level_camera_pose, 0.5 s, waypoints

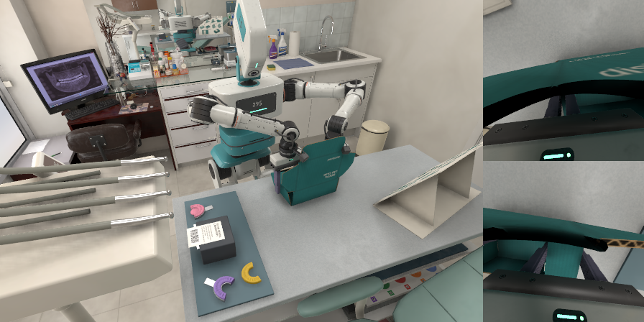R 153 698 792, 2 100 0, -93 1 -38, 70. L 337 717 866, -2 100 -1, -93 -2 -37, 9. Base. Camera 742, -3 58 82, 100 4 0
R538674448502600500407501462070 L584679466498600499407498463009 B500500500

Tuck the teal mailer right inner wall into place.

R537679447500600500408500462061 L586681467500600500407500462006
